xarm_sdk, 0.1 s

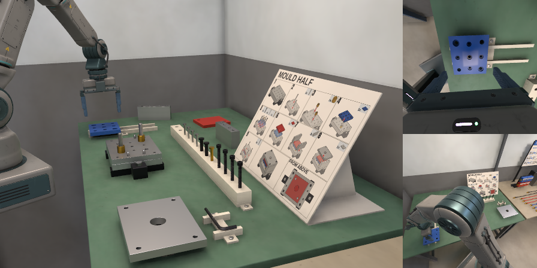R 487 164 946, 0 -4 -100, 93 -37 2, 110. Base. Camera -189 -1102 1263, 65 70 -29, 73 -68 -3
arm.set_servo_cartesian([486.6, 163.7, 946.4, 179.1, 2.1, 68.2])
arm.set_gripper_position(850)
base.move(0.0, 0.0, 0.0)

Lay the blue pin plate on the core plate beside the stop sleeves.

arm.set_servo_cartesian([489.8, 183.6, 924.3, 179.9, -0.2, 65.3])
